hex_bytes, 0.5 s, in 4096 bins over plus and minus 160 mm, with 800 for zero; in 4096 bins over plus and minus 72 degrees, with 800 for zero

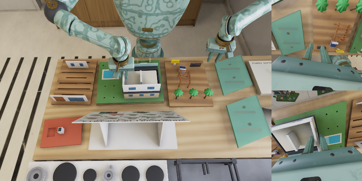R -73 739 500, 0 100 0, -100 0 -2, 20. L 368 707 572, 0 100 0, -98 0 21, 26. Base. Camera 878, -1 87 49, 100 2 0

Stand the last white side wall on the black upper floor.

800805694800800800D0A800800800800800800C3C800800800
